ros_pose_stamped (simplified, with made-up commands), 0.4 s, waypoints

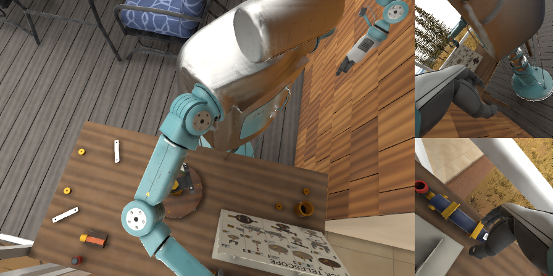R 448 -467 153, -26 36 -90, 52 -73 -44, 64, tips 15 7 125, 21 86 126, 4 87 125. L 174 381 305, 0 0 -100, -18 98 0, 33, tips 15 -14 124, 15 -80 125, 6 -44 74. Base. Camera 287 -407 1122, -25 24 -94, 64 77 2
right_pose: {position: {x: 0.4480, y: -0.4673, z: 0.1530}, orientation: {x: -0.929, y: -0.294, z: 0.071, w: 0.215}}
right_gripper: {position: 0.0642}
right_thumb: {thumb_x: 0.0147, thumb_y: 0.0073, thumb_z: 0.1247}
right_index: {index_x: 0.0209, index_y: 0.0862, index_z: 0.1259}
right_middle: {middle_x: 0.0045, middle_y: 0.0868, middle_z: 0.1249}
left_pose: {position: {x: 0.1735, y: 0.3807, z: 0.3052}, orientation: {x: -0.090, y: 0.996, z: 0.000, w: 0.000}}
left_gripper: {position: 0.0332}
left_thumb: {thumb_x: 0.0152, thumb_y: -0.0137, thumb_z: 0.1240}
left_index: {index_x: 0.0155, index_y: -0.0801, index_z: 0.1254}
left_middle: {middle_x: 0.0064, middle_y: -0.0438, middle_z: 0.0743}
base: {forward: 0.0000, left: 0.0000, turn_left: 0.000}

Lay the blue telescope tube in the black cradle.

right_pose: {position: {x: 0.4458, y: -0.4673, z: 0.1540}, orientation: {x: -0.929, y: -0.295, z: 0.069, w: 0.214}}
right_gripper: {position: 0.0640}
right_thumb: {thumb_x: 0.0148, thumb_y: 0.0071, thumb_z: 0.1247}
right_index: {index_x: 0.0209, index_y: 0.0865, index_z: 0.1259}
right_middle: {middle_x: 0.0044, middle_y: 0.0869, middle_z: 0.1254}
left_pose: {position: {x: 0.1708, y: 0.3804, z: 0.3055}, orientation: {x: -0.090, y: 0.996, z: 0.000, w: 0.001}}
left_gripper: {position: 0.0326}
left_thumb: {thumb_x: 0.0154, thumb_y: -0.0137, thumb_z: 0.1240}
left_index: {index_x: 0.0156, index_y: -0.0799, index_z: 0.1254}
left_middle: {middle_x: 0.0065, middle_y: -0.0438, middle_z: 0.0744}
base: {forward: 0.0212, left: 0.0021, turn_left: 0.029}
